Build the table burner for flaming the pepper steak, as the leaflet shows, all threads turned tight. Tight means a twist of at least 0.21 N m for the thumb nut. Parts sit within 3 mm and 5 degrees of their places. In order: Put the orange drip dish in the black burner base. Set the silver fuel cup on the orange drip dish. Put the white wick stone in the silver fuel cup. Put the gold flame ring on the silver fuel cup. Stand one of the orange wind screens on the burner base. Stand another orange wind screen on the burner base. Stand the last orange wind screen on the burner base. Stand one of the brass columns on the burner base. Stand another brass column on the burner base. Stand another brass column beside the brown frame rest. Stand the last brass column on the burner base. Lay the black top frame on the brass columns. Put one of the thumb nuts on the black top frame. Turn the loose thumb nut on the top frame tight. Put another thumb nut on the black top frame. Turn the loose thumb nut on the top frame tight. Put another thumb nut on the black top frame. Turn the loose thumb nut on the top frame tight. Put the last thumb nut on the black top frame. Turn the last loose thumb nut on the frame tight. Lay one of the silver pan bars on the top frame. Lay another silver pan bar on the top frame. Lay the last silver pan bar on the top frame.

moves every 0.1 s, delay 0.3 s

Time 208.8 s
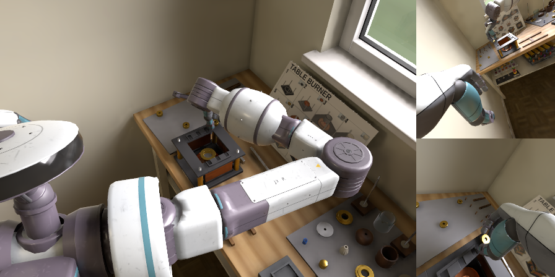C549 R506742485501600499529501596026t521534653i534581654m509581654e584681380 L355713429500600500424500434058t521481653i530403654m506403655e249673340

R501499501501462501500i499501500
R502500500501464501500
R501500500500464501500
R501500501500465501500
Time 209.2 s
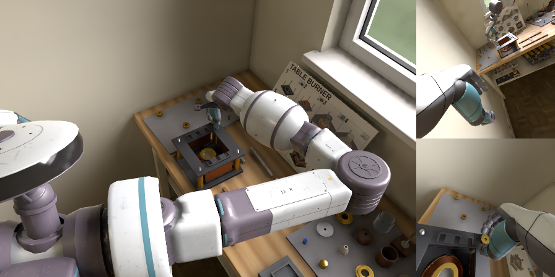C549 R506742485501600499471501596027t521534653i534581654m509582654e587678372 L355713429500600500425500434058t521481653i530403654m506403655e248673340

R500499502500465501500
R500500501500463501500
R501500501499459501500e492505528
R500500501499456500500
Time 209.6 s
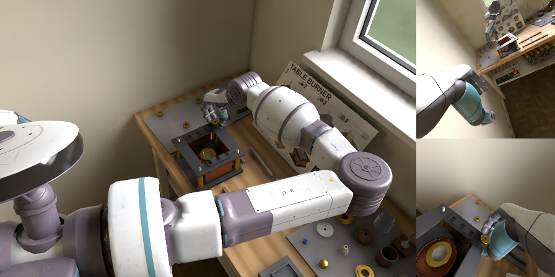C549 R507742485501600500429501570027t521534653i533582654m509582654e586679374 L355713429500600500425500434058t521481653i530403654m506403655e249673340

R500499502500451500500
R499501501499447500500
R499501501499444500500e474511553
R499501501499443499500i500501500
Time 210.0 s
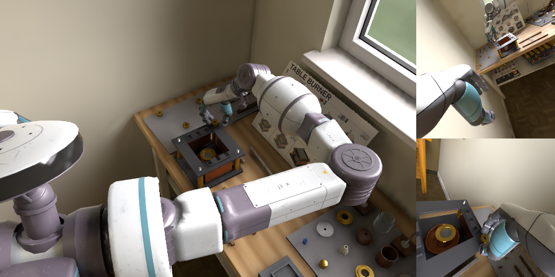C549 R507742485500600501402500521028t521534653i533582654m509582654e582682386 L355713429500600500425500434058t521481653i530403654m506403655e249673340

R499500501499442499500t500504500i500498500m500497500
R498501500499443498500i500497500m500496500e468506548
R498501500499458498500t500504500
Rt500503500i500497500m500501500
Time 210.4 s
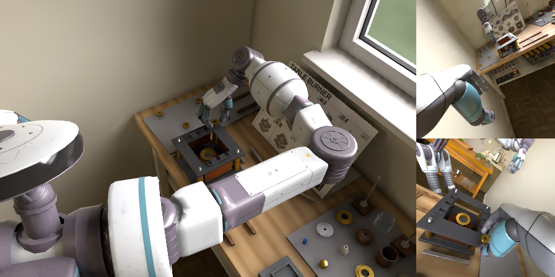C549 R507742486499600501415500448028t521534653i533583654m509582654e572686406 L355713429500600500425500434058t521481653i530403654m506403655e249673340

R501500499499510499500t501500500i500501500m500501500
R502500499500536499500t501512497i499496499m500495499
R503500499500552500500t503523492i499490497m500489496e527494461
R502499499500557501500t503526490i499487496m499487495
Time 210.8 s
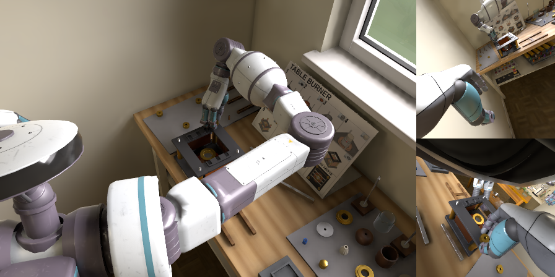C549 R506742486500600500447500415022t521537653i533580654m509580654e567687413 L355713429500600500424500434058t521481653i530403654m506403655e248673340

R501499499500558501500t503523492m499490496
R500499498500558501500t503521493m499489496
R500498498501555501500t503520494m500491497
R500498499501550502500t503519494i497489497m500492497
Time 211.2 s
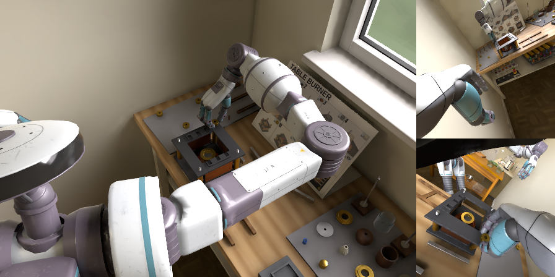C549 R507743486501600499405501468015t521542652i534579654m508577653e577684397 L355713429500600500424500434058t521481653i530403654m506403655e249673340

R499498499502545502500t503517494i498490497m500493497
R499498500502541501500t503516495i498491498m500494498
R499498500501538501500t502514496i498492498m500495498
R499499500501536501500
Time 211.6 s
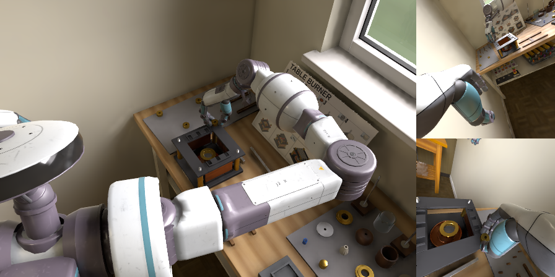C549 R507743485501600498408501539016t521541652i534579654m508576653e585680379 L355713429500600500425500434058t521481653i530403654m506403655e248673340

R499499500501535501500t501513496i498493498m500496498
R499499500501535500500t501512496
R499499500500536500500t501511497i499494498m500497499
R499499501500537500500
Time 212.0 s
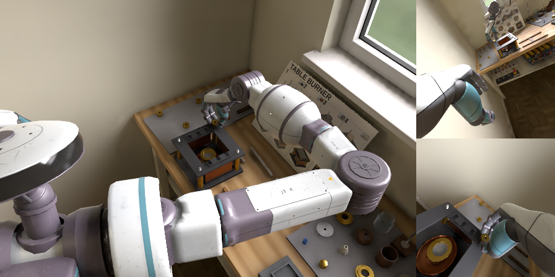C549 R507743485500600499440501580016t521540653i534579654m508576654e587678372 L355713429500600500425500434058t521481653i530403654m506403655e249673340

R499499501500539500500t502512497
R499500501500541499500
R499500501500546499500e489508535
R499500502500551499500t502510497i499496499
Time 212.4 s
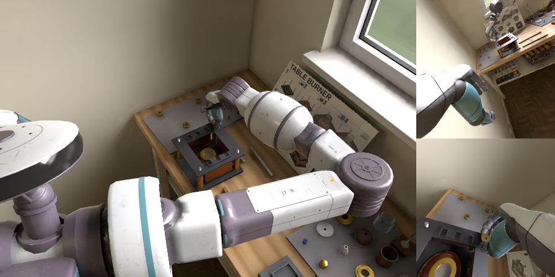C549 R507743485499600499486501599017t521540653i534578654m508576654e586679374 L355713429500600500425500434058t521481653i530403654m506403655e249673340

R499500502499556499500t501504499i500498499m500499499
R499500502499555499500t501500500i500501500m500501500
R499500502499538498500t501500500e479508543
Rt501500500i500502500m500501500
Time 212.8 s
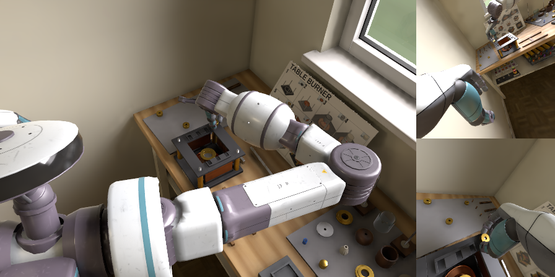C549 R506743485498600501549500587017t520539653i534578654m508576654e581683389 L355713429500600500425500434058t521481653i530403654m506403655e249672340

Rt501500500i500502500m500501500
Rt501499499i500503500m500503500
Ri500502500m500503500
Rt501500499i500500501m500502500
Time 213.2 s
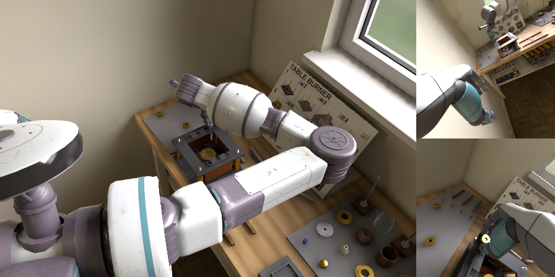C549 R506742485499600501581500559022t519536653i534579654m508577654e576685399 L355713429500600500424500434058t521481653i530403654m506403655e249673340

Rt501500500i500499500
hold
hold
R500500499500479500500
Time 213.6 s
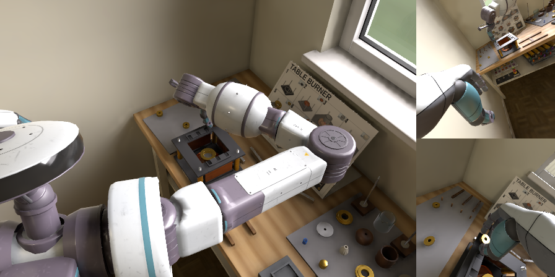C549 R506743485500600500581500559025t520535652i534581654m508580654e576685400 L355713429500600500425500434058t521481653i530403654m506403655e248673340

R500499499500457500500
R502498498500445500500
R503497498501445501500t500499500m500501500
R503498499501450501500
